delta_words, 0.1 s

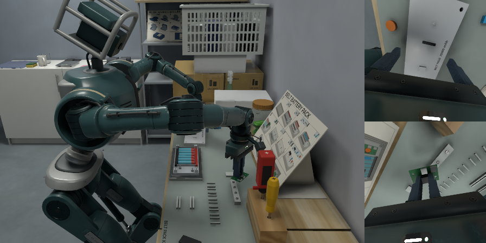R 188 564 894, 0 100 -2, -64 -1 -77, 15. L 55 596 1341, 0 100 0, 100 0 -8, 110. Base. Camera 643, 0 38 92, 100 1 0

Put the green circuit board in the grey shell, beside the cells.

R left 42 away 27 cw 13 close 5 L right 0
